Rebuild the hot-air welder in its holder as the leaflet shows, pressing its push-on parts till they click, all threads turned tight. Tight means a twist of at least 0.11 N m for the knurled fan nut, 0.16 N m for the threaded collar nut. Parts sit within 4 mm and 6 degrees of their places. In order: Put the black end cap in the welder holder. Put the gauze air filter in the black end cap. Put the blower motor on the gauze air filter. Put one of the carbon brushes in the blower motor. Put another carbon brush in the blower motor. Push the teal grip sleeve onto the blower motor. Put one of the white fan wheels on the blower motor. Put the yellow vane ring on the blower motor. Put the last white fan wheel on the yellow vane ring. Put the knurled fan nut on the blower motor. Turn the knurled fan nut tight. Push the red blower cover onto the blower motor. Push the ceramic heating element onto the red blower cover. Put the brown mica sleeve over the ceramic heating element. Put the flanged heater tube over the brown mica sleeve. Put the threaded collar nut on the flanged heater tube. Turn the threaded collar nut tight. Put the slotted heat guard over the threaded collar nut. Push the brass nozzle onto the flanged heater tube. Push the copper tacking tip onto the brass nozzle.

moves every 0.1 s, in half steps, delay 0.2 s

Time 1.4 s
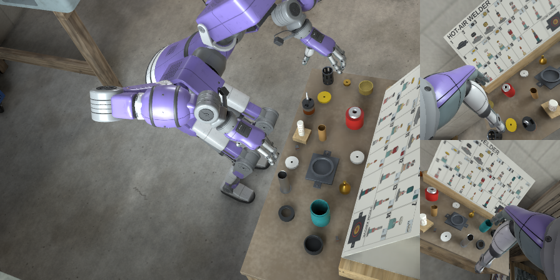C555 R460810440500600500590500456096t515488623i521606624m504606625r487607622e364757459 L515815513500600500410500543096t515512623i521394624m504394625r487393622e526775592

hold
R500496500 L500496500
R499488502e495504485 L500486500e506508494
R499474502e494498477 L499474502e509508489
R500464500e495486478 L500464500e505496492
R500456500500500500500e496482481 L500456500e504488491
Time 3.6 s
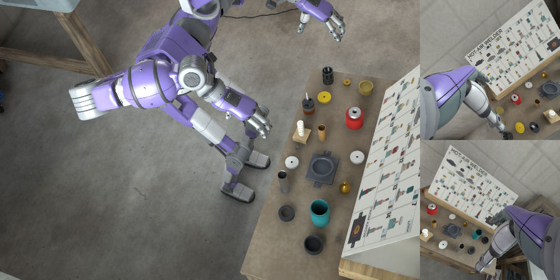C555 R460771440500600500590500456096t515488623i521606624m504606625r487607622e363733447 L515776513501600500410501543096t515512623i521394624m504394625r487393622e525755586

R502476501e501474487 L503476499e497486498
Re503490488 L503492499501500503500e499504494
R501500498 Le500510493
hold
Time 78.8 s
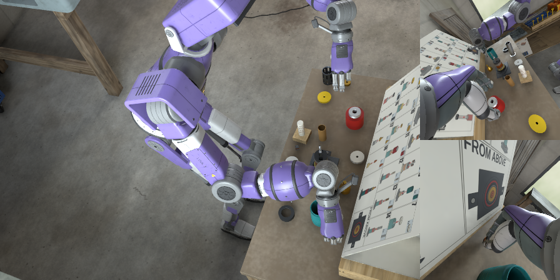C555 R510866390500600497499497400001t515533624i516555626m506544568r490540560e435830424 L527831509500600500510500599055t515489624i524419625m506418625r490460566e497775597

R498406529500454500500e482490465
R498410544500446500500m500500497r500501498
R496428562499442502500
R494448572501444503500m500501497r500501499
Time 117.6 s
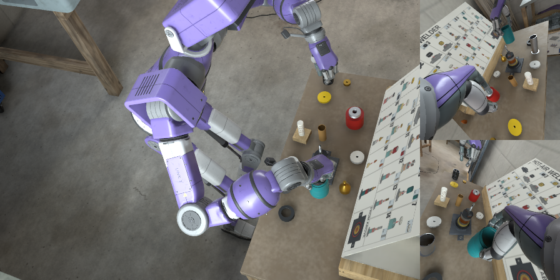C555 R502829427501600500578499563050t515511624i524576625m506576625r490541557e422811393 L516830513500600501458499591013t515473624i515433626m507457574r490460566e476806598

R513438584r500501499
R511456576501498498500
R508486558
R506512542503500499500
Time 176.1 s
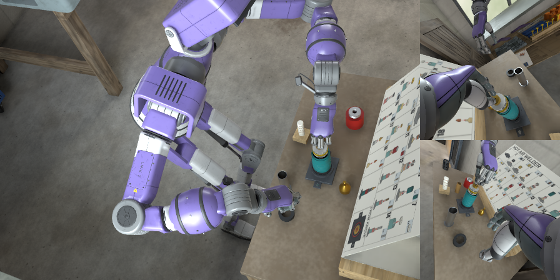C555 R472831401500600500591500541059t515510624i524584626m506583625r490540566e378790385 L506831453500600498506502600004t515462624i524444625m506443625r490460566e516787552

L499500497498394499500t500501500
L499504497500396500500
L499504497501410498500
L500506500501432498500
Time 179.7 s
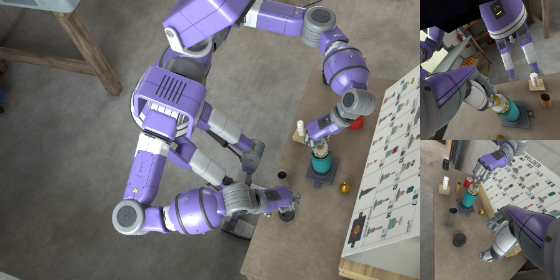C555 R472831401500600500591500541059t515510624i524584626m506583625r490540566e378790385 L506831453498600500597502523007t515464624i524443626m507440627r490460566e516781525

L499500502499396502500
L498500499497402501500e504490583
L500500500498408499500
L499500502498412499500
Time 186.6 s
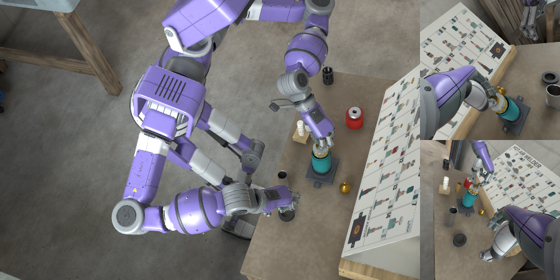C555 R472831401500600500591500541059t515510624i524584626m506583625r490540566e378790385 L506833453502600498457503590006t515464624i524443626m506443624r490460566e517782549

L502520504501580503500
L502520504501574503500i499500499
L503520502501576503500t499498500m500497503
L503520502501580503500
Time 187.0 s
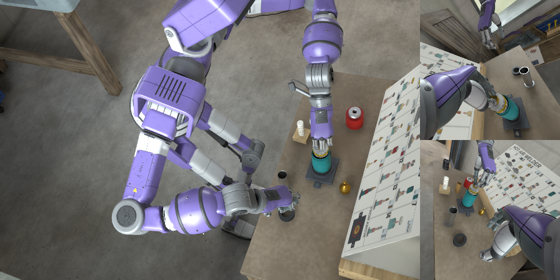C555 R472831401500600500591500541059t515510624i524584626m506583625r490540566e378790385 L506833453500600498519502598006t515464624i524442626m506444624r490460566e519773549

L502520504501586503500i500501500m501497503
L501520503502594501500
L500520500502602501500m501497503
L502520501502608501500t498499500
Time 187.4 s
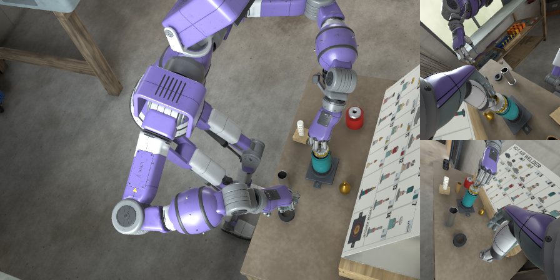C555 R472831401500600500591500541059t515510624i524584626m506583625r490540566e378790385 L506833453498600498572503569006t516464625i523442625m506443625r490460566e518779538

L502520501502594501500i500501500
L502520501503574499500m500496503e478496419
L501510503503546499500t497499500e486490448
L502492501503520499500
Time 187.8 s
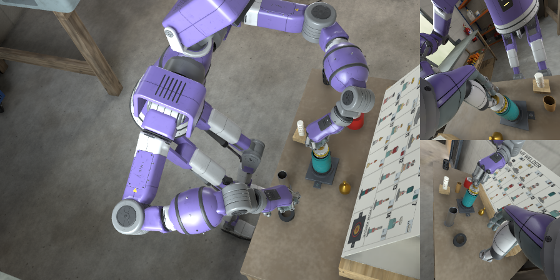C555 R472831401500600500591500541059t515510624i524584626m506583625r490540566e378790385 L506833453496600499600504505006t516463625i524442625m506443625r490460566e515779519

L502484501503494499500i500501500
L500488500500470500500t500501500m500499501
L499494502500442500500t501501500m500502499
L499500502500416500500t502501500i500499500m500503498e520504587
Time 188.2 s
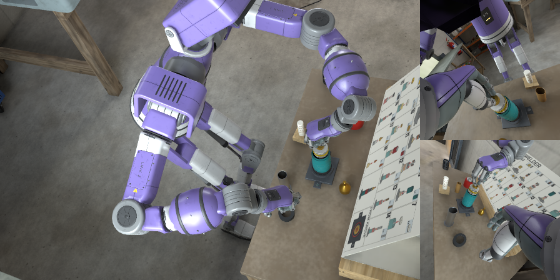C555 R473831401500600500591500541059t515510624i524584626m506583625r490540566e378790385 L506831453497600500600503497006t513463625i524443625m506440628r490460566e515777519

L502500501500400500500
L501500503500394500500
L499500502497402501500e508484588
L497498501497410501500
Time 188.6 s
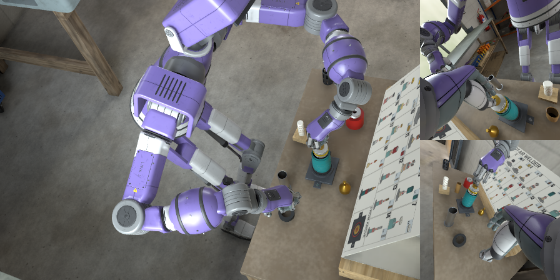C555 R473831401500600500591500541059t515510624i524584626m506583625r490540566e378790386 L507831453498600500582502557006t515464625i524443625m506442626r490460566e518778539

L498498499497414501500
L497500501500420500500e500490538
L497500501500422500500e493532526
L497500501500416500500e486568515
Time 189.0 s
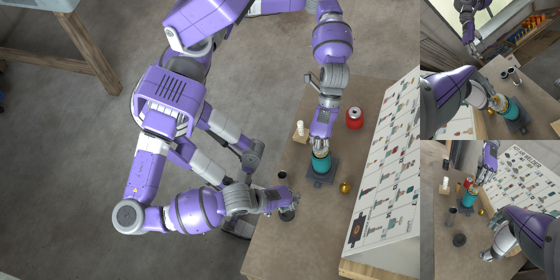C555 R472831401500600500591500541059t515510624i524584626m506583625r490540566e378790385 L506831453499600498529502596006t515464625i524442625m506442626r490460566e519773550

L500500500498406499500
L499500497498398499500
L500500496498394499500
L501504498499406497500
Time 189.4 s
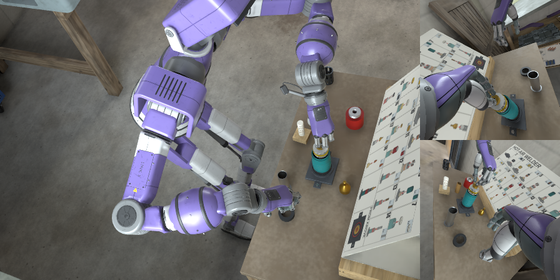C555 R472831401500600500591500541059t515510624i524584626m506583625r490540566e378790385 L506831454500600498464502593006t515464625i524442625m506442626r490460566e516785549

L500508500501424498500e492520431
L498508499503450499500e496504447
L500504500
L499502502501494498500
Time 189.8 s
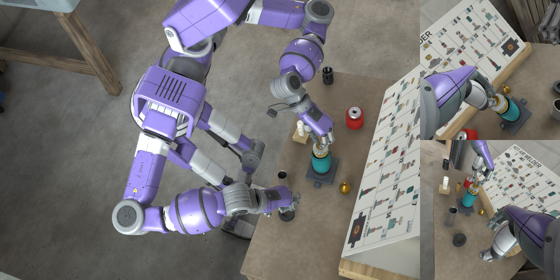C555 R472831401500600500591500541059t515510624i524584626m506583625r490540566e378790385 L506832453502600498416503555006t515464625i524442625m506442626r490460566e515791536

hold
hold
L500514500
L500524500502504501500
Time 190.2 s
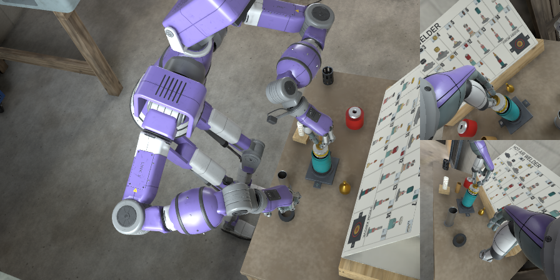C555 R472831401500600500591500541059t515510624i524584626m506583625r490540566e378790385 L506832453503600498413503549006t515464625i524442625m506442626r490460566e514791535

L500520500502522501500
L499520502502544501500
L501520503502572501500e511476564
L501520503502594501500m500498501e512464574
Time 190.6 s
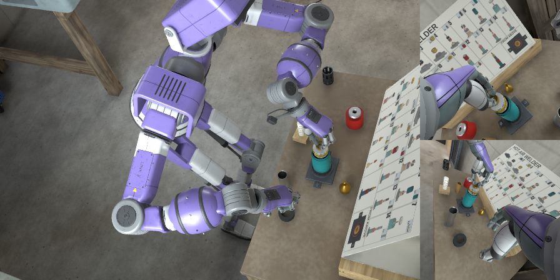C555 R472831401500600500591500541059t515510624i524584626m506583625r490540566e378790385 L506833453503600498419504559006t515464625i524442625m506444624r490460566e515790539

L501520506502606504500e510458566
L501520506502602504500m500498502e510448540
L502520504501592503500i500501500e510448514
L503520502499582502500m501498503
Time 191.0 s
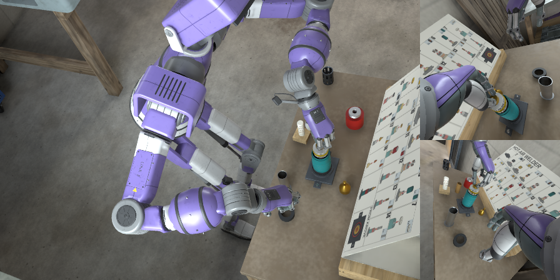C555 R472831401500600500591500541059t515510624i524584626m506583625r490540566e378790385 L506833453501600498475502597006t515463624i524442625m506443624r490460566e518779551

L505520503501578503500m501497503
L505520503501578503500t499500500e497528472
L502520501501580503500m500496503
L501520503501590503500m500495503
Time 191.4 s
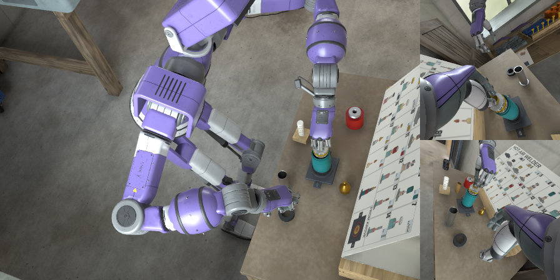C555 R472831401500600500591500541059t515510624i524584626m506583625r490540566e378790385 L506833453500600498535502594005t516464625i524443626m506445624r490460566e519776548

L502520501502598501500
L502520501502606501500
L502520501502606501500m501494503e482502391
L502520501502590501500e479494403
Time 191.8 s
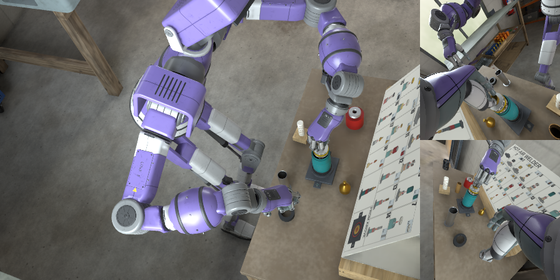C555 R472831401500600500591500541059t515510624i524584626m506583625r490540566e378790385 L506833453498600498586503551005t516464624i524443626m506444624r490460566e517780532

L502518501503566499500
L502506501503540499500t498501500m500494504
L502488501503516499500
L500484500503490499500i500501499m500494503
